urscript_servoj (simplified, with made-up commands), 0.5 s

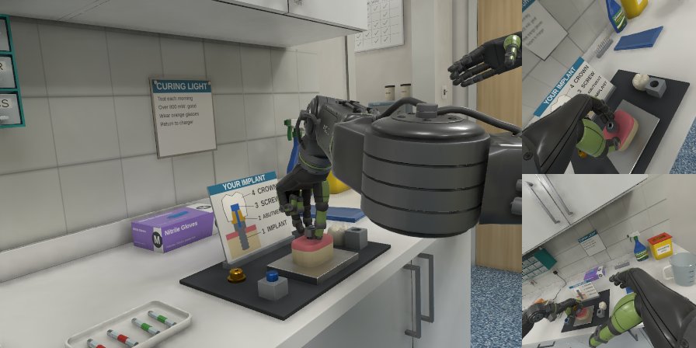R joints 77 45 -22 107 -96 82 -96, 478 -144 358, 9 89 -45, 99 -11 -2, 96, tips 15 -12 123, 21 106 124, 4 106 125, -13 107 122, -28 104 102. L joints 95 51 -87 87 79 -64 24, 596 250 81, -1 0 -100, -96 27 1, 33, tips 15 -24 124, 24 -71 125, 6 -72 125, -10 -41 61, -22 -40 55. Torso joints 358. Camera 78 753 292, 79 -60 -14, -61 -79 -7
right: servoj([1.3483, 0.7835, -0.3887, 1.8716, -1.6834, 1.4234, -1.6793])
right: rq_move(0)
right: set_thumb([0.015, -0.012, 0.123])
right: set_index([0.021, 0.106, 0.124])
right: set_middle([0.004, 0.106, 0.125])
right: set_ring([-0.013, 0.107, 0.122])
right: set_little([-0.028, 0.104, 0.102])
left: servoj([1.6653, 0.8815, -1.5119, 1.5262, 1.3770, -1.1142, 0.4195])
left: rq_move(168)
left: set_thumb([0.015, -0.024, 0.124])
left: set_index([0.024, -0.071, 0.125])
left: set_middle([0.006, -0.072, 0.125])
left: set_ring([-0.010, -0.041, 0.061])
left: set_little([-0.022, -0.040, 0.055])
set_torso([0.358])

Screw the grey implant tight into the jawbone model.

right: servoj([1.3624, 0.7787, -0.3918, 1.8618, -1.6820, 1.4303, -1.6787])
left: servoj([1.7395, 0.6400, -1.6146, 1.4877, 1.0595, -1.6563, 1.5706])
left: rq_move(170)
left: set_middle([0.006, -0.071, 0.125])
left: set_ring([-0.010, -0.041, 0.066])
left: set_little([-0.021, -0.038, 0.058])
set_torso([0.354])
